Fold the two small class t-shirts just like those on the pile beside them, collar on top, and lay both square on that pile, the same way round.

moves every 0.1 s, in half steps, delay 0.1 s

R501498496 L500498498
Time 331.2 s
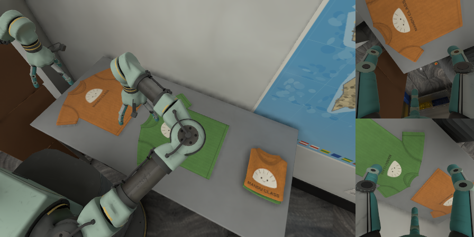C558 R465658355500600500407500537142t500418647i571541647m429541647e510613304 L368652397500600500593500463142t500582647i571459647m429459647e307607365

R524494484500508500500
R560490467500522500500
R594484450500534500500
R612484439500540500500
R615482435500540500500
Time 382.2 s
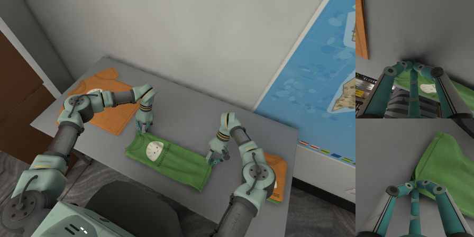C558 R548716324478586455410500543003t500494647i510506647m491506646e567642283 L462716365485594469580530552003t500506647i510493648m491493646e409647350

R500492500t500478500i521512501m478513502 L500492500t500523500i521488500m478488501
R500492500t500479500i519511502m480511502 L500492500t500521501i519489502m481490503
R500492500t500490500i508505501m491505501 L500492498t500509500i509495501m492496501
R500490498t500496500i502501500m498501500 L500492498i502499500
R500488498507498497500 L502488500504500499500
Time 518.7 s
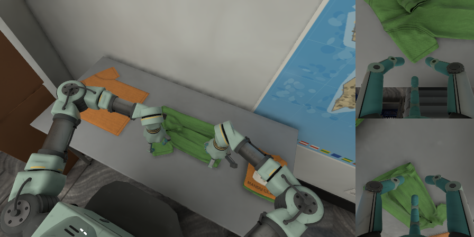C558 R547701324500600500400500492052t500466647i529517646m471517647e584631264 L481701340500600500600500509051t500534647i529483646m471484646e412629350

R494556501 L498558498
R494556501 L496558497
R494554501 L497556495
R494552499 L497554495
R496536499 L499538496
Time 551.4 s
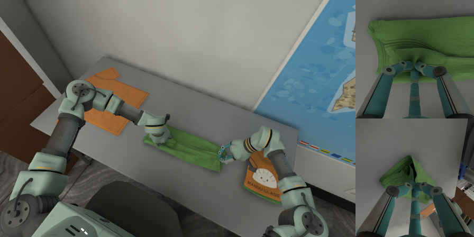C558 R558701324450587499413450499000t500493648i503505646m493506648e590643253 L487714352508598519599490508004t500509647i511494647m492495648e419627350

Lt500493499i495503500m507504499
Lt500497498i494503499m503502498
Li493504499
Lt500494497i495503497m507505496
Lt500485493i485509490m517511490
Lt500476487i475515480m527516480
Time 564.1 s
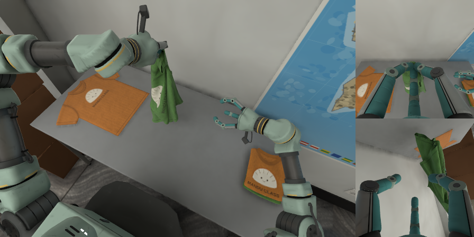C558 R550654356432539562434431471067t500459646i536521647m465521646e591649251 L488592372537550578589456486000t500507648i507494648m494494648e397571322

R451528500498496522500 L486498469
R451526502500498522500 L489498473
R451524502500498522500 L490498478
R448522506498496522500 L491496482
R447520508498496522500 L493496486
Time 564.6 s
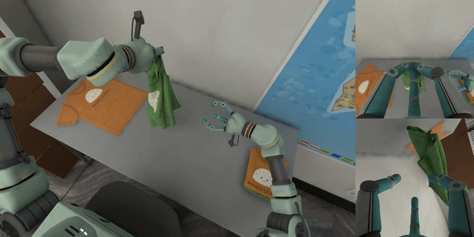C558 R540660356425528560447421471067t500459646i536521647m465521646e588658252 L486592366537550578589456486000t500507648i507494648m494494648e394570320

R456516505498496518500
R471510502500498512500
hold
hold
hold
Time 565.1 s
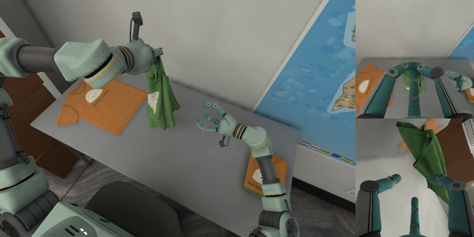C558 R533662357421521558456415471067t500459646i536521647m465521646e585665254 L485592365537550578589456486000t500507648i507494648m494494648e393569319

hold
hold
hold
hold
hold
hold
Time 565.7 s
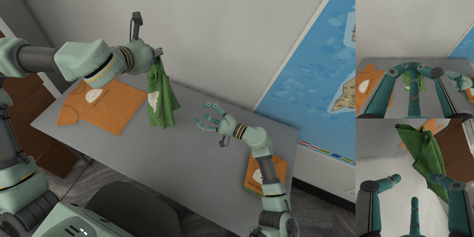C558 R533662357421521558456415471067t500459646i536521647m465521646e585665254 L485592365537550578589456486000t500507648i507494648m494494648e393570320

hold
hold
hold
hold
hold
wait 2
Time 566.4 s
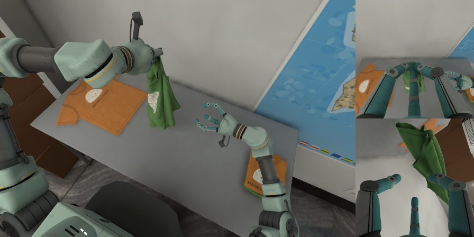C558 R533662357421521558456415471067t500459646i536521647m465521646e585665254 L485592365537550578589456486000t500507648i507494648m494494648e393570320

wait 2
R498498502i499500500
R489502514500494500500t500505500i495497500m504498500
R480508529500486500500
R472510539502480502500m504498500
R467512540502478502500t500505499i494496498m506496499
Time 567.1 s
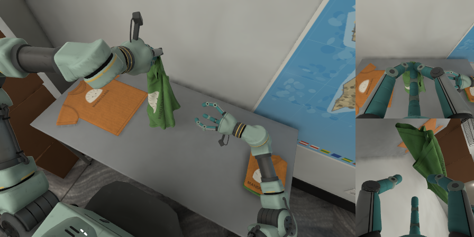C558 R532663359420521556456415469060t500462646i533519647m467520646e583665257 L486592365537550578589457486000t500507648i507494648m494494648e393570320

R465510540502478502500t500501500i499500500m501499500
R462510537502478502500
R460510535502478502500
R459508533502478502500
R457508530500480502500i501500500
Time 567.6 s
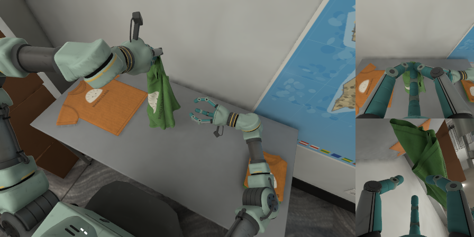C558 R525666368411519542464415462055t500464646i530518647m469518646e573662272 L485592365537550578589456486000t500507648i507494648m494494648e393569319

R455506530500482502500
R454506525500488500500
R451504523
R451502519
R450502516
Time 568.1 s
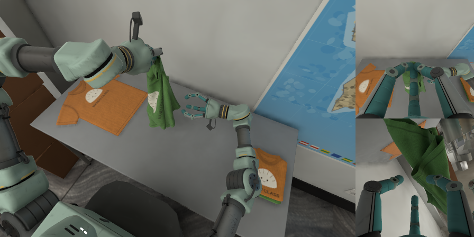C558 R515668374407518531470415458056t500464646i531518647m469518646e560658285 L485592365537550578589456486000t500507648i507494648m494494648e393569319

R450502514
R451502512
R464500507
R479498502
hold
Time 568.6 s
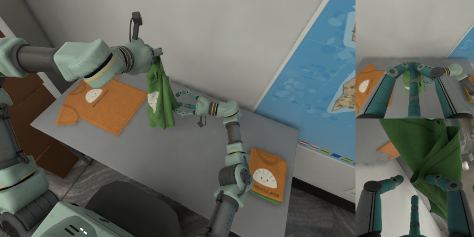C558 R505669378407518531470415458056t500464646i531518647m469518646e555659289 L485592365537550578589456486000t500507648i507494648m494494648e393569319

hold
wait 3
R501496494
R502496492
hold
hold
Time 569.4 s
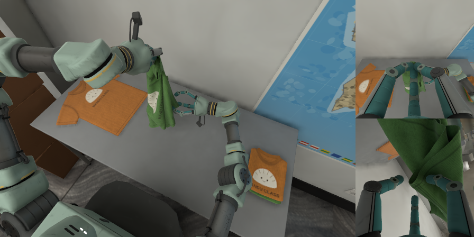C558 R505669378407518531469415458056t500464646i531518647m469518646e555659289 L485592365537550578589456486000t500507648i507494648m494494648e393569319

hold
hold
R497496495t500505500i495497500m504498500
R497496493502500500500
R496496491
Rt500505500i495497500m503498500
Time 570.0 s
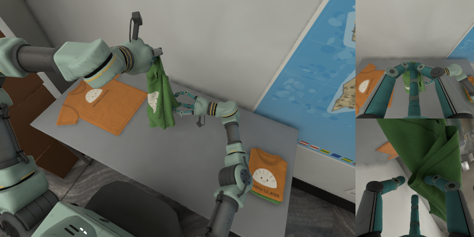C558 R504669378407518531470415457048t500469646i527516647m472516646e555659288 L485592365537550578589456486000t500507648i507494648m494494648e393569319

R496496491i495497500m503498500
Rt500505500m503498500
R495496493t500505500i495497500m503498500
R495494493i495497500m503498500
R496494491t500504500m503498500
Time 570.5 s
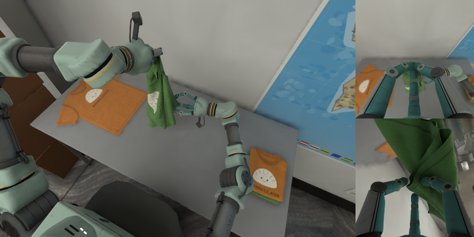C558 R504669377407517532470415457035t500475646i521512647m476514646e556660287 L485592365537550578589456486000t500507648i507494648m494494648e393569319

Rt500504500i495497500m503498500
R498496491t500504500i495497500m503498500
Rt500505500i495497500m503498500
R496496491t500504500i495497499m503498500
Rt500505500i495497499m503498500
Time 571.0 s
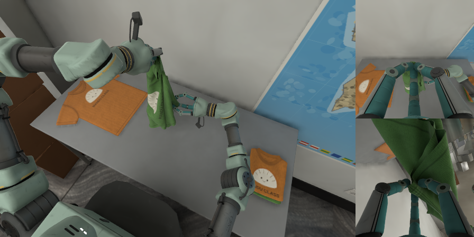C558 R503669376407517532470415457022t500482646i514508647m480511646e557661286 L485592365537550578589456486000t500507648i507494648m494494648e393569319

R496496491t500505500i495497500m504498500
R497494493t500505500
R495494493t500505500i496498500m504498500
R497494493t500505500i495497500m504498500
Rt500505500
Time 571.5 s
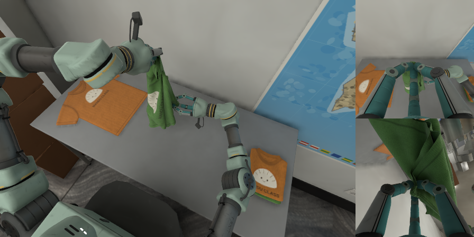C558 R503668375407517532470415457009t500489647i508505647m485509646e558661286 L485592365537550578589456486000t500507648i507494648m494494648e393569319

Rt500505500i495497500m504498501
Rt500506499i494496499m504498500
Rt500508499m504497500
Rt500503498i497497497m505497499
Ri497497497m506497499
Rm506496499
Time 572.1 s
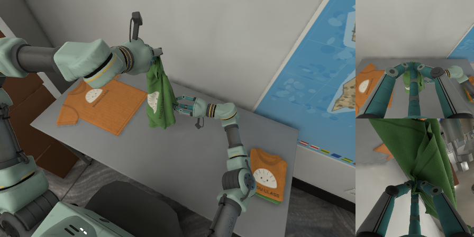C558 R503668375407517532470415457004t500491649i507506649m489506648e558661285 L485592365537550578589456486000t500507648i507494648m494494648e393569319

Rm506496499
Rt500504498i495496497m503498498
Rt500513494i484490490m514492491
Rt500521488i474485481m524486482
Rt500526483i468481472m530483474
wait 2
Ri469481473
hold
R503494496 L500498498
R511488496503504495500 L503498505
R523482496504506489500 L506498511502500500500
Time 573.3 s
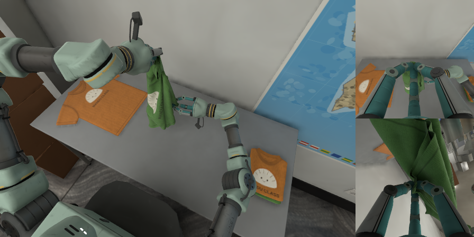C558 R503668375407517531470415457002t500492647i507505648m492505647e558661285 L485592365537550578589456486000t500507648i507494648m494494648e393569319

R533480497505508485500 L509496518
R539478498506508483500 L511496518
R541476498508510481500 L510496520
R547472497509510477500 L511498525
R552472496509512475500 L511498527
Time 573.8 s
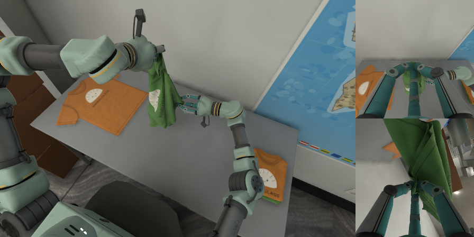C558 R510665375411525537459420456002t500492647i507505648m492505647e564657283 L487592369537550579589457486000t500507648i507494648m494494648e395570321

R556470495509512475500m529483475 L513498529
R558466495511512474500 L514496529
R560462494511514474500 L514496531
R564458495512514472500 L516498534
R569456493510516469500 L515498536
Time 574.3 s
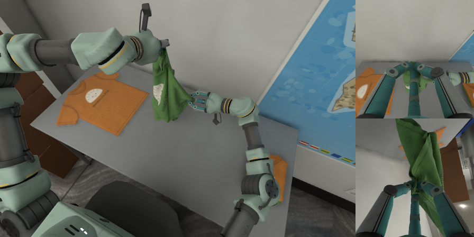C558 R522659375420538547442433455002t500492647i507505648m492505647e571650278 L490592376537550578589457486000t500507648i507494648m494494648e398572323

R569450493511514467500 L515496536
R569448491511516467500 L515498538
R569442491513516468500 L515496538
R567440493513516468500 L517498538
R567436493513516468500 L517496538
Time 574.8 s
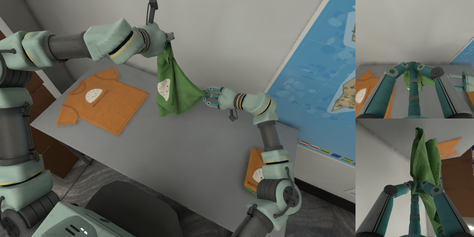C558 R537650375436550559423452458002t500492647i507505648m492505647e578639272 L493592384537550578589457486000t500507648i507494648m494494648e403574326

R564434495513516468500 L517496538
R560432494513516468500 L514496540
R556432495513514468500 L515498538
R552434496513514468500 L515498538
R547434499510514469500 L515498536
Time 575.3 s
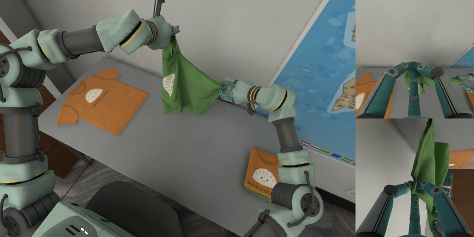C558 R552637375456556570410475464002t500492647i507505648m492505647e582627266 L497592393537550578589457486000t500507648i507494648m494494648e408577329

R545436501510516469500 L513496535
R540438502510514471500 L512496533
R536442501511514474500 L512498531
R534444503511512476500 L510498531
R530448504511512476500 L511498529
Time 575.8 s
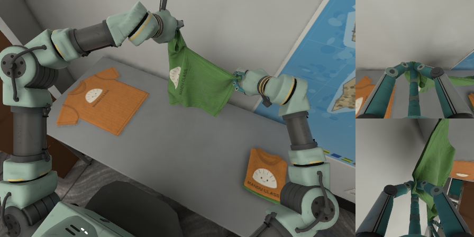C558 R562624375476558578404498472001t500492647i507505648m492505647e582616264 L501592401537550578589457486000t500507648i507494648m494494648e414579331

R525452505509512477500 L509496526
R522458504508512479500 L508496522
R520460502508510481500 L508498522
R520464502506508481500 L507498518
R516472501505506485500 L505496515
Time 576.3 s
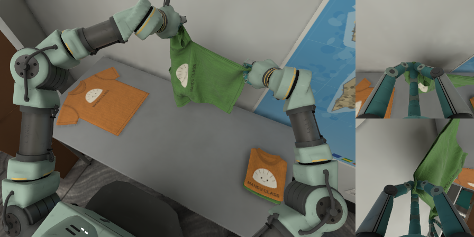C558 R569615377492555583403515481001t500492647i507505648m492505647e580610263 L503592407537550578589457486000t500507648i507494648m494494648e419582332

R510482500 L502496509
hold
hold
hold
hold
